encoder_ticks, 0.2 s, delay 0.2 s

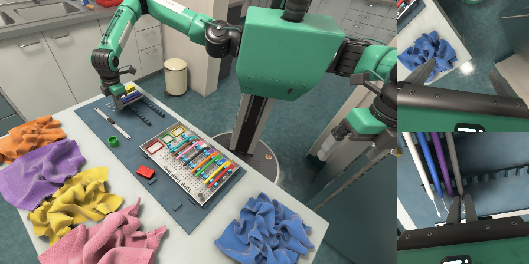R joints 59 114 -75 117 95 -72 34, 306 -621 36, 0 0 -100, 51 86 0, 9. L joints 109 35 -87 102 -72 100 -96, 540 127 251, 0 0 -100, -25 97 1, 110. Torso joints 559. Base. Camera 883 -165 598, -67 -12 -73, -22 97 5
2715,3342,1195,3376,3127,1229,2439,9,3289,2442,1056,3208,1234,3187,953,110,559,0,0,2048

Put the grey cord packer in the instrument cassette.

2709,3335,1182,3374,3117,1248,2443,10,3289,2443,1056,3208,1234,3187,953,110,559,0,0,2048
